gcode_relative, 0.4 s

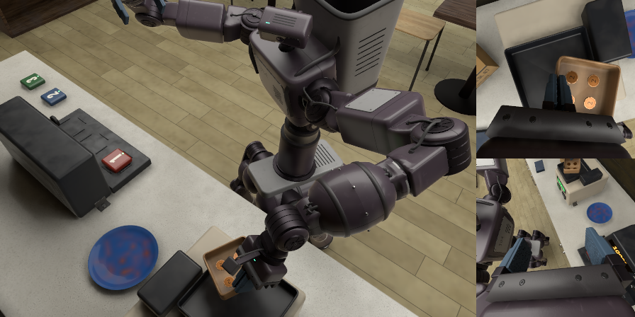R 551 -88 1401, -16 80 -57, 98 20 1, 94. L 569 589 1130, 55 9 -83, 2 -100 -9, 3. Camera 699 842 1879, -27 -59 -76, -91 41 1

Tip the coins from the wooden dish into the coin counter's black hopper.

T2 G91 G1 X-0.6 Y26.0 Z22.7 A13.6 B8.3 C0.8 S0.0
